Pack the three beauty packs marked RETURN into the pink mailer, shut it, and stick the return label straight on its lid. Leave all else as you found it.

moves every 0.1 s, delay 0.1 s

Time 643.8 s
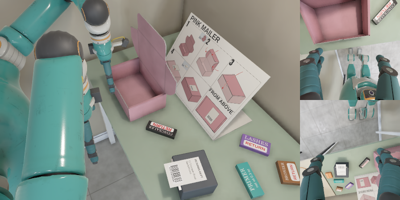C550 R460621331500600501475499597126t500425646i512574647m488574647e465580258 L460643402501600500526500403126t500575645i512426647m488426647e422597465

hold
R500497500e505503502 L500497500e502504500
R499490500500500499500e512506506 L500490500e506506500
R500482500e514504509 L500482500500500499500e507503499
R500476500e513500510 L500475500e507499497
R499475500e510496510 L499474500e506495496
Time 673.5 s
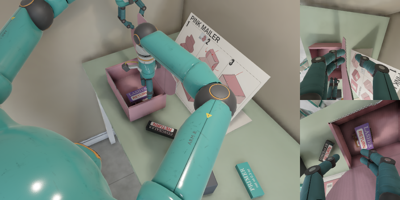C550 R494663397500600501491499600052t500465646i512534647m488533647e535605334 L480631465520597510587478544024t500521646i512480646m488480646e413592412

R514506470499519500500
R514506470499519500500
R513506470499518500500e524501479
R513506471500517500500
R512506473500516500500
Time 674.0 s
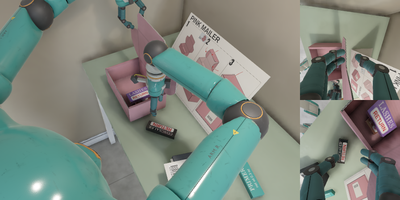C550 R502666381500600501525499597052t500464645i512534647m488534647e549607322 L480631465520597510587478544024t500521646i512480646m488480646e413592412

R510505478499513501500
R507503485499509500500
R504502493499505500500
R501501498
hold
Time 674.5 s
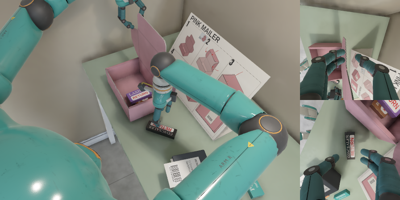C550 R505668374500600500540500592052t500464645i512534647m488534647e554608317 L480631465520597510587478544024t500521646i512480646m488480646e413592412

hold
R499511501
R498523502
R498530502
R499530501
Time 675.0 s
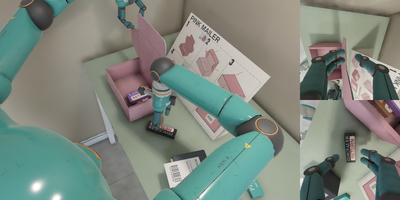C550 R504676374500600499539501592052t500464645i512534647m488534647e553613318 L480631465520597510587478544024t500521646i512480646m488480646e413592412

R500527501
R500523501e498509500
R499519500
R500516500
R500510500
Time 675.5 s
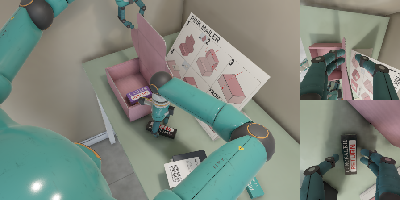C550 R504688374500600500539500592052t500464645i512534647m488534647e552619318 L480631465520597510587478544024t500521646i512480646m488480646e413592412

hold
hold
Rt500504500i500496500m500496500
Rt500505500i500495500m500495500
Rt500505500i500495500m500495500
Rt500505500i500495500m500495500
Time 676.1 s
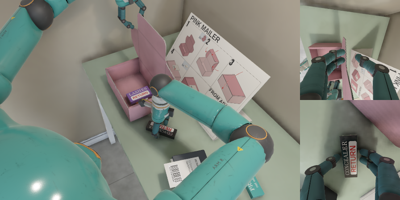C550 R504689375500600500539500592045t500469645i512530647m488530647e552620318 L480631465520597510587478544024t500521646i512480646m488480646e413592412

Rt500505500i500495500m500495500
Rt500505500i500495500m500495500
Rt500505500i500495500m500495500
Rt500505500i500495500m500495500
Rt500501500i500499500m500499500
Rt500505499i500496499m500496499
Rt500510496i500492497m500492497
Rt500514495i500490497m500490497
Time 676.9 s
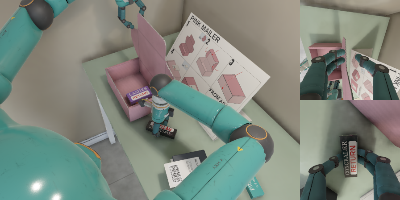C550 R504689375500600500539500592033t500474646i512524647m488524647e552619318 L480631465520597510587478544024t500521646i512480646m488480646e413592412

Ri500490497
Rt500513496i500489497m500490497
hold
hold
R500486500
R500471500
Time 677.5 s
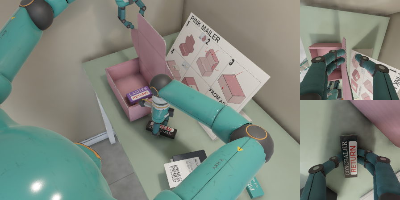C550 R504687375500600500539500592031t500475645i512523646m488523646e552618318 L480631465520597510587478544024t500521646i512480646m488480646e413592412

R500458500
R499452501500499500500
R495455509500494500500
R491465518500489500500
R487480525500485500500e481486521
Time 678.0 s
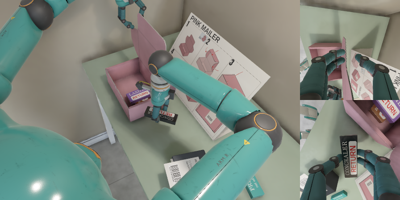C550 R502664378500600500531500595031t500476645i512523646m488523646e551607321 L480631465520597510587478544024t500521646i512480646m488480646e413592412

R484493528500483500500
R484499529500482500500
R484499530500481500500
R484500530500481500500
R484500529500482500500
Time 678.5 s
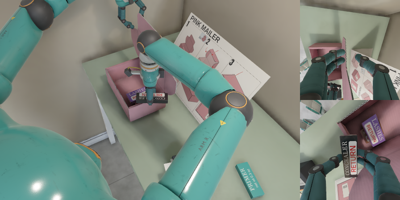C550 R494663395500600499497501600031t500476645i512523646m488523646e537606333 L480631465520597510587478544024t500521646i512480646m488480646e413592412

R484499529501482500500
R484499529501482500500
R485499529501482500500
R486499527501483500500
R488500521501486500500
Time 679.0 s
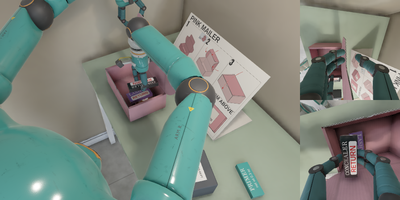C550 R485662410500600499464501593031t500476645i512523646m488523646e518605343 L480631465520597510587478544024t500521646i512480646m488480646e413592412

R492500515501490500500
R496500508
hold
R500499500
hold
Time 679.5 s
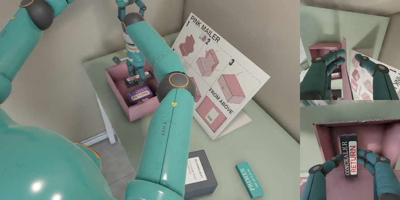C550 R483662414500600500456500590031t500476645i512523646m488523646e511605345 L480631465520597510587478544024t500521646i512480646m488480646e413592412

R500502500
R501514500
R502527499
R502532498e502514499
R501530499
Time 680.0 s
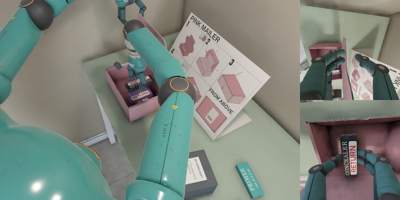C550 R484672414500600500456500590031t500476645i512523646m488523646e512610345 L480631465520597510587478544024t500521646i512480646m488480646e413592412

R500524500
R500518500t500510497i500492498m500492498
R500509500t500503499i500497499m500497499
R500503500t500499500i500501500m500501500
Rt500498500i500502500m500502500
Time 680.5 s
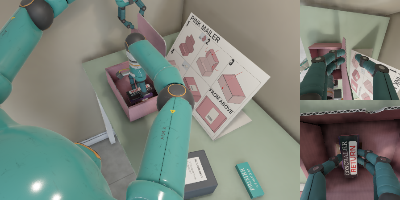C550 R484680414500600500456500590033t500474645i512524647m488524646e511614344 L480631465520597510587478544024t500521646i512480646m488480646e413592412

Rt500497500i500503500m500503500
Rt500496500i500504500m500504500
Rt500496500i500505500m500505500
hold
hold
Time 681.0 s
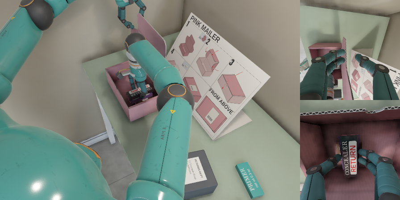C550 R484680414500600500456500590043t500469645i512529647m488529647e511614344 L480631465520597510587478544024t500521646i512480646m488480646e413592412

hold
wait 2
R500486500
R500470500
R500457500
R501452499499498500500t500504500i500496500m500496500
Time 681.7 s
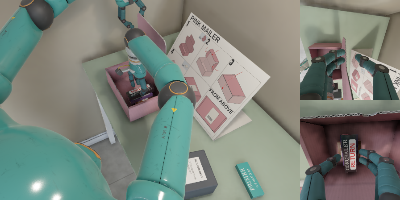C550 R484671414500600500456500590045t500469645i512530647m488530647e513608344 L480631465520597510587478544024t500521646i512480646m488480646e413592412

R503453495499493499500t500507500i500493500m500493500
R505461490499488498500t500504499i500497499m500497499e511475496
R507473487499485497500t500502500i500497500m500498500
R509482486498483496500t500504500i500495500m500495500
R509486486498482496500i500496501m500496501
